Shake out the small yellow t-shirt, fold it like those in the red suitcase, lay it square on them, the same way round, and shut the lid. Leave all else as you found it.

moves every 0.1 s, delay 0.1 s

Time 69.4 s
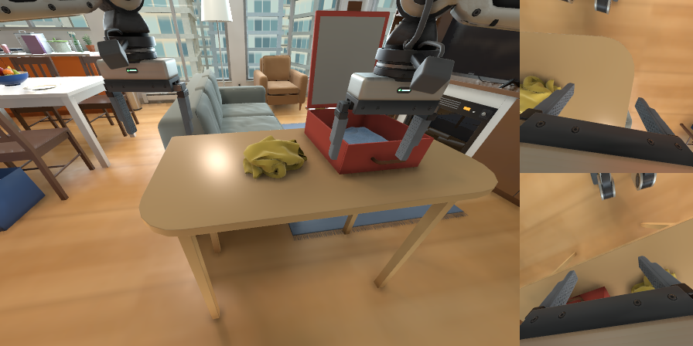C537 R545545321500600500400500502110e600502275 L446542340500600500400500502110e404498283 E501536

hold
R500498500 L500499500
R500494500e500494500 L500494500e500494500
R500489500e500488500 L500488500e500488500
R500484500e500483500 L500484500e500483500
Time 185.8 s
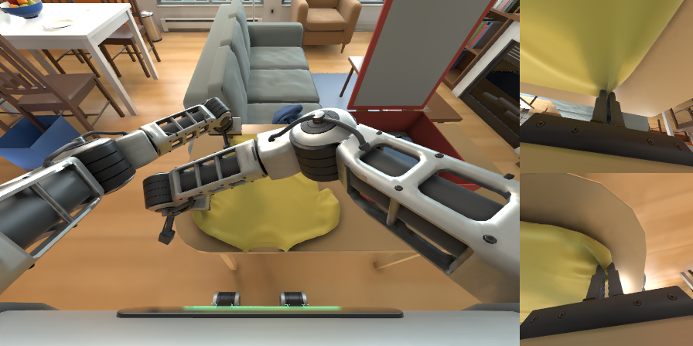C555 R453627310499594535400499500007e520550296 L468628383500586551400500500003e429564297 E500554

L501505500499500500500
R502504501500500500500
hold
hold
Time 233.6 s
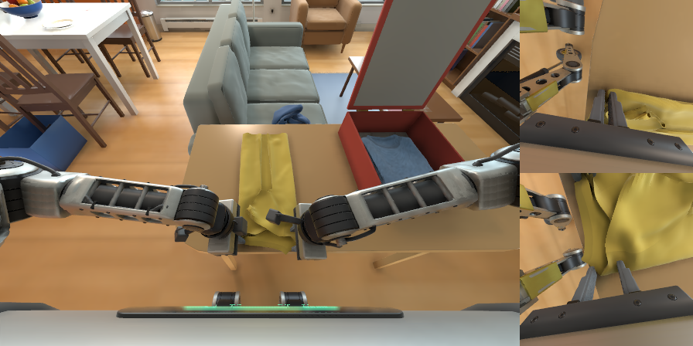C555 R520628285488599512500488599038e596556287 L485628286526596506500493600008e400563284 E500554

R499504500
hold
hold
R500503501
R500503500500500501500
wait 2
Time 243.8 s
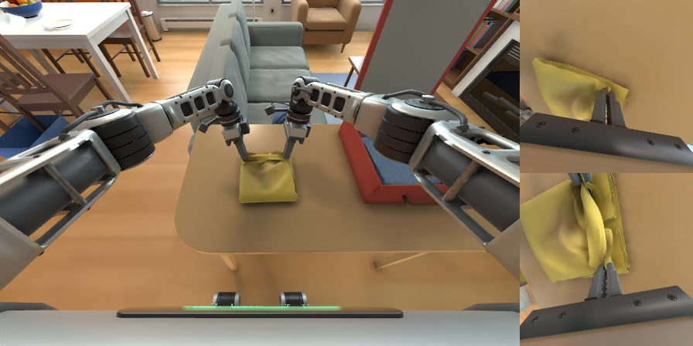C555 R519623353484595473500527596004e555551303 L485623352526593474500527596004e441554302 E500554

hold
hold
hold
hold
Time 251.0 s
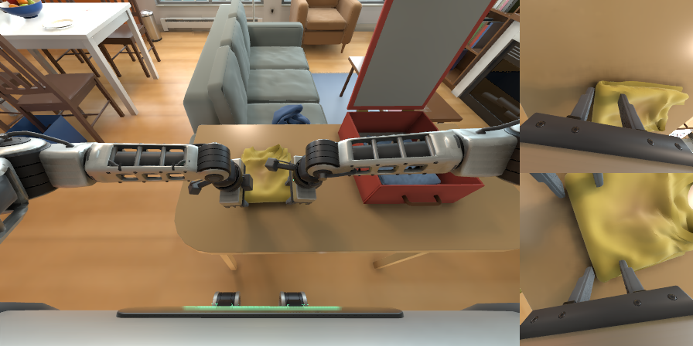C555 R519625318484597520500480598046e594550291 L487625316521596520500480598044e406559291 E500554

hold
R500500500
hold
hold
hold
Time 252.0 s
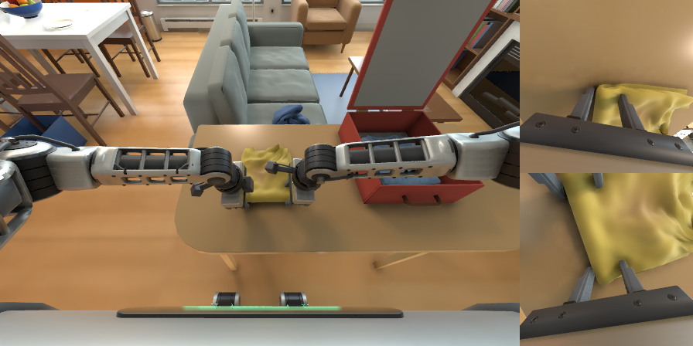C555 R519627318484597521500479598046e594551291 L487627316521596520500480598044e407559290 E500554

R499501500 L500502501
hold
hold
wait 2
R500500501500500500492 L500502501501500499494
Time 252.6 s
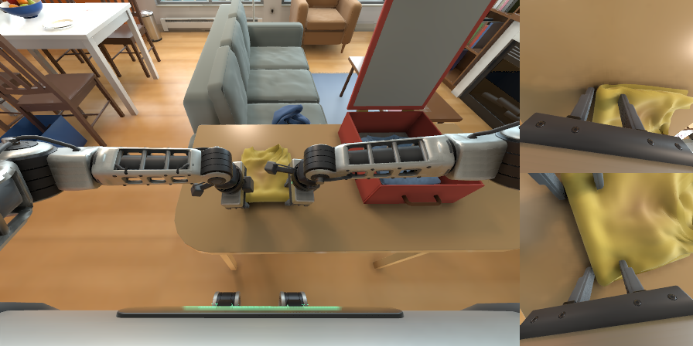C555 R518627318484597521500479598046e593551291 L487627316521596520501480598045e407559291 E500554

R500501501
R500501501500500500492 L500502502500500500490
R500501501
R500501502499500500492 L501501502500499500490
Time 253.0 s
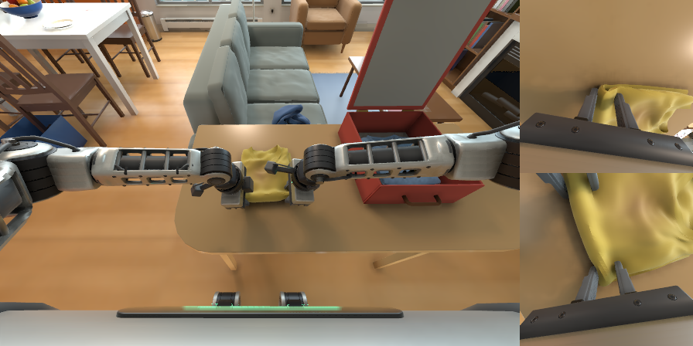C555 R518627319485597521500479598023e593551291 L487628316521596520501480598022e407559290 E500554

R500502502 L500501502501499500490
R500502501500500500492 L500502501500500500493
R500502501 L500502501500500500500
R500502501500500500492 L500502501500500500493
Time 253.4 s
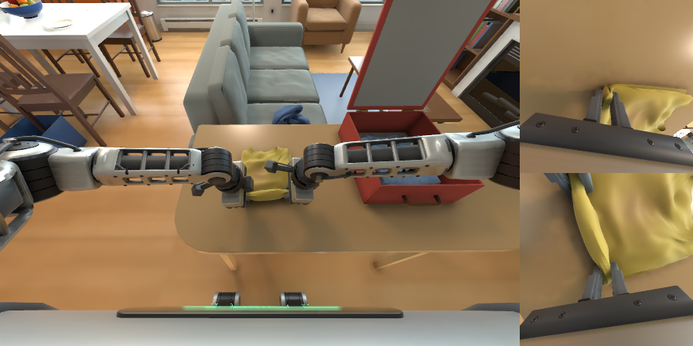C555 R518628320485597521500479598016e593551291 L487628317521596521500479598016e407560291 E500554

R500502501 L500502501
R500503501499500500495 L500503501500500500495
R500503501499500500495 L500503501500500500495
hold
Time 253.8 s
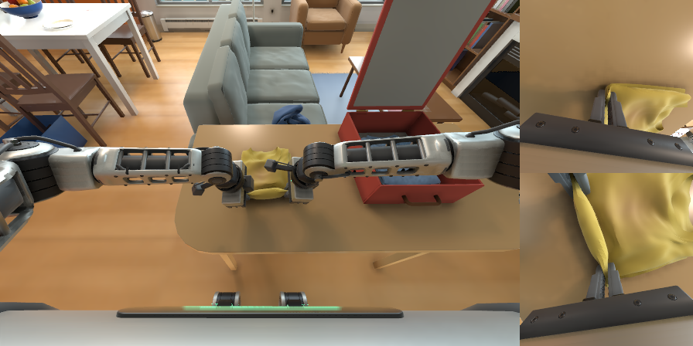C555 R518627320484597521500479598007e593551292 L487628318521595521500478598007e407560291 E500554

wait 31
R501503500
R501500501 L499500501
R501494502501500500500 L499493503
R501488503502500500500 L500487504501500501500
R500485503502500499500 L500484504502500501500
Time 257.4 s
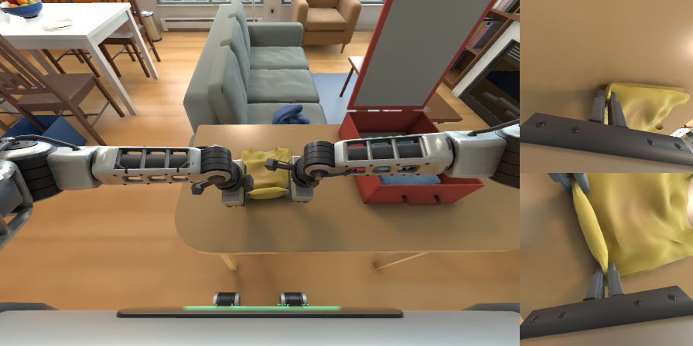C555 R518625320484596522500478598007e594549291 L487626318521595521500478598007e407558291 E500554

R500483505502500499500 L501482505502500500500
R499480508 L500479508
R500477509501500500500 L500477510501500500500
R500476510502500500500 L500476510501500500500
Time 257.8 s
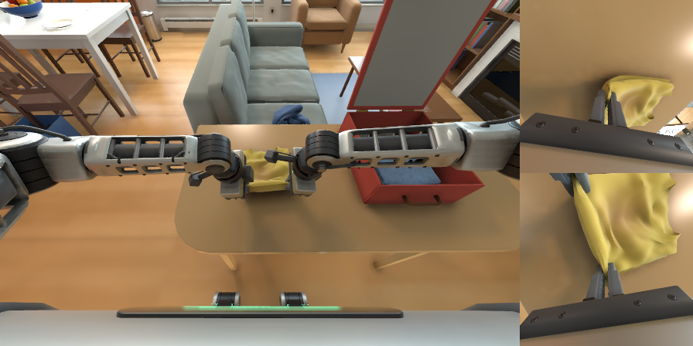C555 R518616324485596524500476597007e594545292 L487616321521595523500476597007e406554293 E500554

R500476510 L500476510502500500500
R500476510 L500476510
R500476510501500500500 L501476510501500500500
R500476510 L501476510501500500500
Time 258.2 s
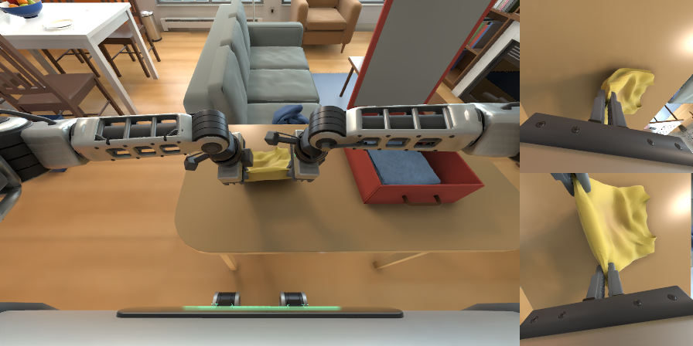C555 R518607327485596525500474597007e595540293 L487607325521595525500474597007e406549294 E500554

R500475510 L500476510
R500473509 L500474509499500500500
R499473508499500500500 L500472508498500500500
R500472507498500500500e498483503 L500471507498500500500
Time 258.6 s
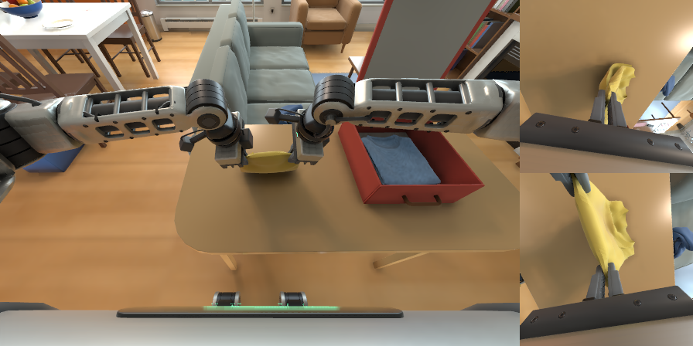C555 R518595331485595526500474596007e594535294 L487595329521595525500475597007e407544296 E500554

R500472507497500500500 L500472507498500500500e502482505
R500471507498500500500 L500472508498500500500
R500472507498500500500 L500472508498500500500
R500472508498500500500 L500472507498500500500
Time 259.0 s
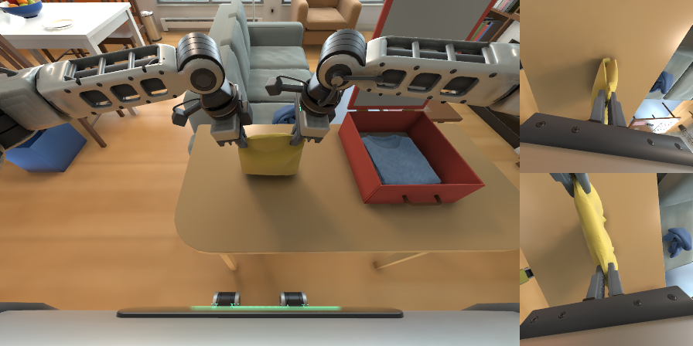C555 R518583334485596522500477597007e593528295 L487583332521595522500478598007e408536298 E500554

R500471505497500500500 L500471504498500500500
R500471499497500500500 L500471499497500500500
R500471493498500500500 L500471494497500500500
R499470492498500500500 L500470492498500500500
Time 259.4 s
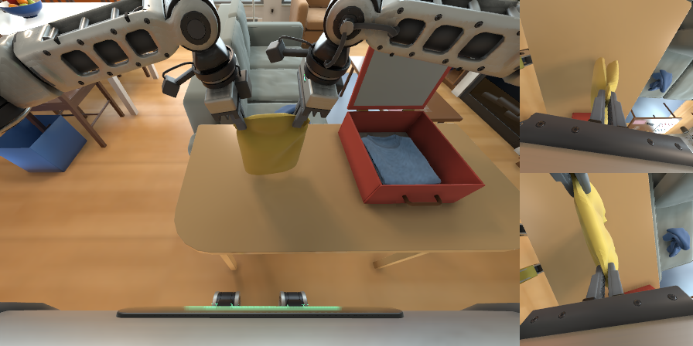C555 R518570335485597518500481598007e592522295 L487570333521596518500482598007e409530300 E500554

R500471492497500500500 L500470492498500500500
R500471492497500500500 L500471492497500500500
R500471492497500500500 L501471492497500500500
R500470492497500500500 L501471492497500500500
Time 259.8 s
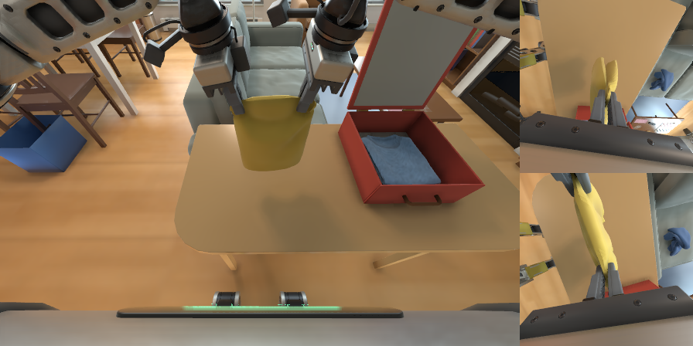C555 R518555331484598514500486599007e591517295 L487555329521597514500486599007e411524300 E500554

R500470493497500500500 L500470493497500500500
R500471493497500500500 L500470493497500500500e505481500
R500477494 L500477494
R500488496 L500489497499500500500
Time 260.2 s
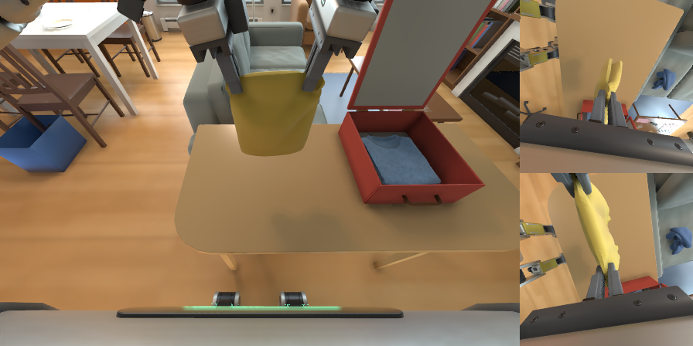C555 R518544329484598510500489599007e590511295 L488544326521597510500490599007e413517300 E500554

L500497499
L500500500
hold
hold
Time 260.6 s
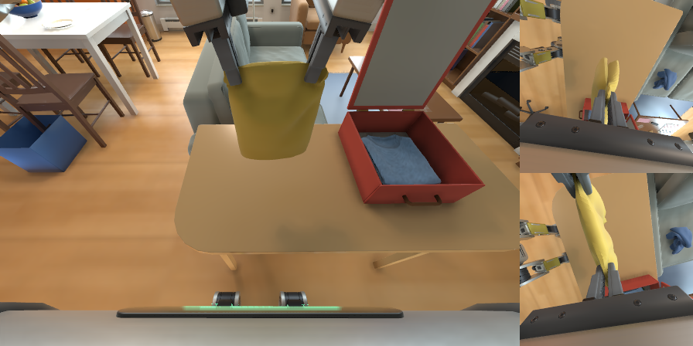C555 R518542328484598510500489599007e590511295 L488542326521597509500490600007e413517300 E500554

hold
hold
hold
hold
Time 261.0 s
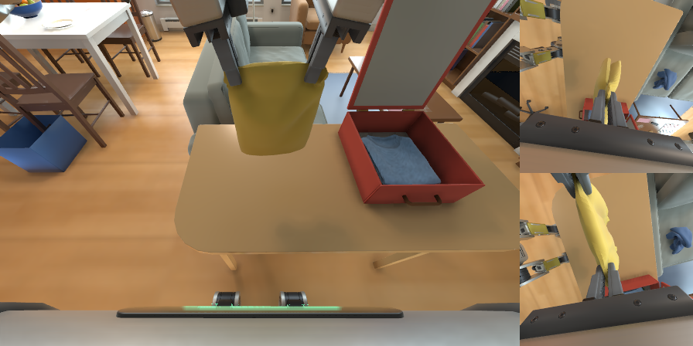C555 R518542328484598510500489599007e590511295 L487542326521597509500490600007e413517300 E500554

hold
hold
hold
hold
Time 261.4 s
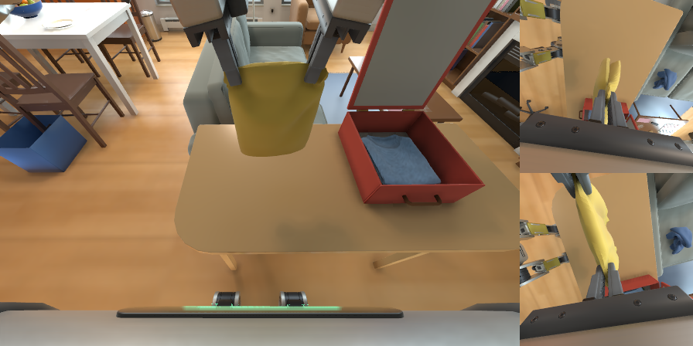C555 R518542328484598510500489599007e590511295 L487542326521597509500490600007e413517300 E500554

hold
hold
hold
hold
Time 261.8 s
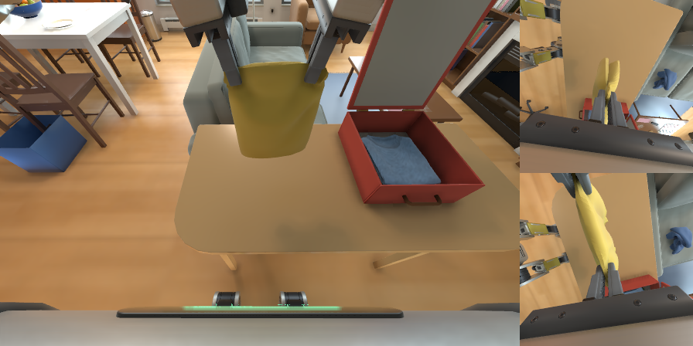C555 R518542328484598510500489599007e590511295 L487542326521597509500490600007e413517300 E500554

hold
hold
B500500498
B499500494
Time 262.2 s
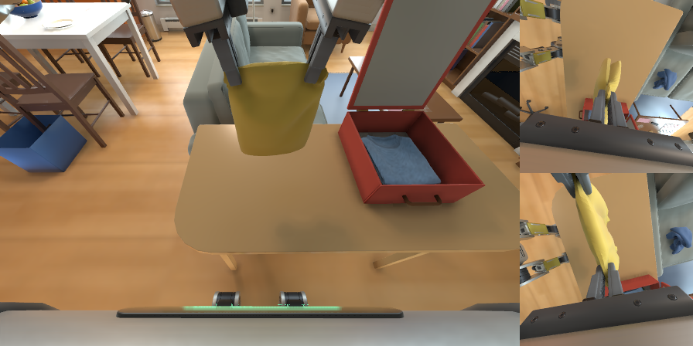C555 R518542328484598510500489599007e590511295 L487542326521597509500490600007e413517300 E500554

B498500487
B498500480
B498500473
B497500466
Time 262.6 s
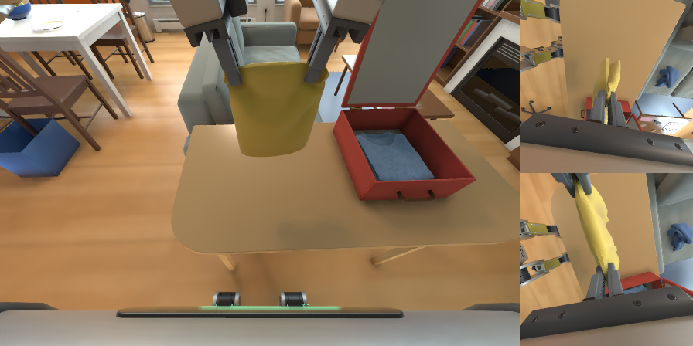C555 R518542328484598510500489599007e590511295 L487542326521597509500490600007e413517300 E500554

R501500500 L501500500 B496500460
B496500454
B495500448
B495501443
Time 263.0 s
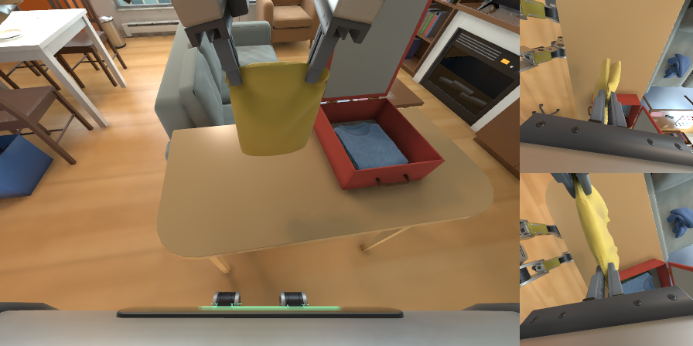C555 R518542328484598510500489599007e592511292 L488542326521597509500490600007e415517302 E500554

B494501438
B494500433
L501500500 B494500429
R501500500 B494500426
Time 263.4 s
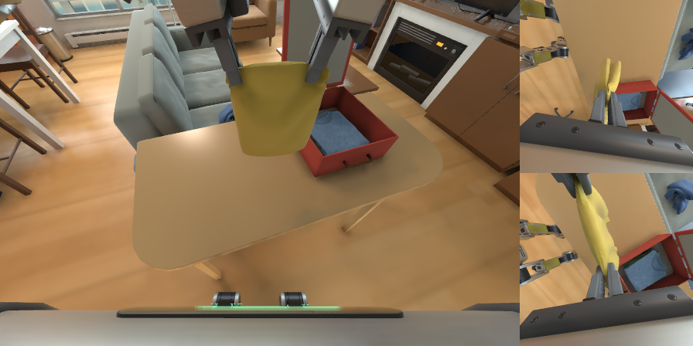C555 R518542328484598510500489599007e592511292 L488542326521597509500490600007e415517302 E500554

B493501423
B492501421
B492501419
B493500417
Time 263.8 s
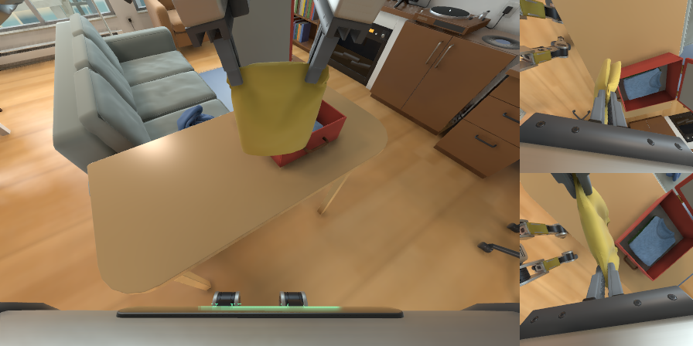C555 R518542328484598510500489599007e592511291 L488543326521597509500490600007e416517303 E500554

R501500500 B493500416
B492501416
B492501416
B493501417
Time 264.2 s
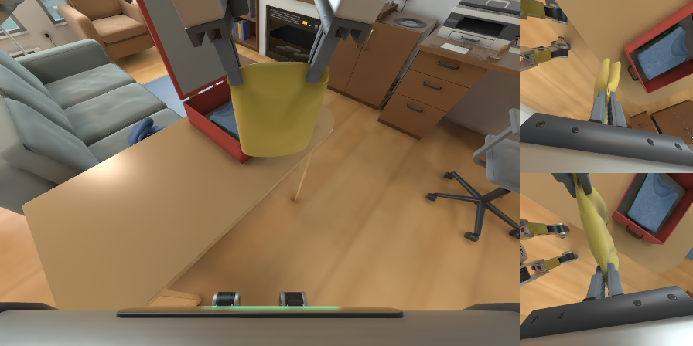C555 R519543328484598510500490599007e592511291 L488543326521597509500491600007e416517303 E500554

B493500419
R500500500499501499500 B493500422
B493500425
R499499500500500500500 B493501427
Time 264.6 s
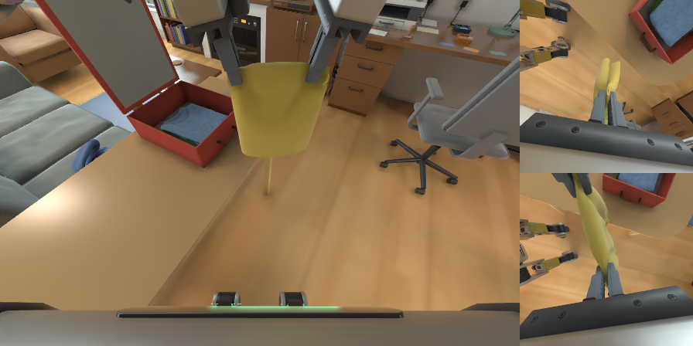C555 R519542328485598510500490600007e592511292 L488543326521597509500490600007e415517302 E500554

B494501431
R500500500 B494500435
B495500440
B495500445
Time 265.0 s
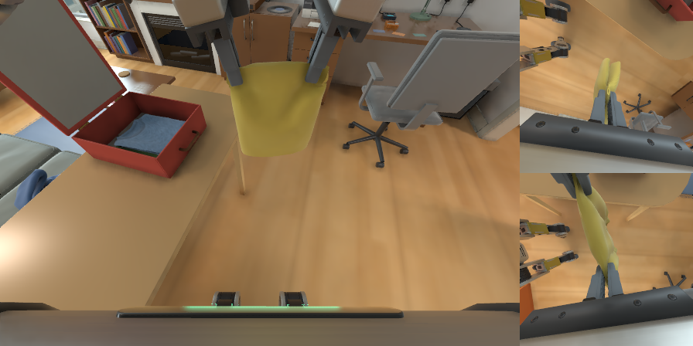C555 R518542328485598510500490599007e590511295 L488543326521597509500490600007e413517300 E500554

R499500500 B495500451
L499500500 B496500457
B497501463
B497500469
